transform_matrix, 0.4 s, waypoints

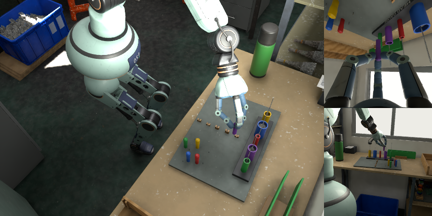R 523 -384 160, 32 -59 -74, 94 8 34, 11, tips 0 -14 146, 13 8 146, -10 6 146. Base. Camera 498 -890 905, -23 55 -80, 96 28 -8
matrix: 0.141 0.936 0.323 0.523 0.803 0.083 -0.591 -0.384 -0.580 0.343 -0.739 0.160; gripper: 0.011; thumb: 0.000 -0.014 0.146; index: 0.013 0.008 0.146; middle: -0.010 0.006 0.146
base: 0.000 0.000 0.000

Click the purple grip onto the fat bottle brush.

matrix: 0.099 0.929 0.356 0.526 0.808 0.134 -0.574 -0.383 -0.581 0.345 -0.737 0.163; gripper: 0.000; thumb: 0.000 -0.004 0.141; index: 0.001 -0.001 0.138; middle: 0.001 0.000 0.140
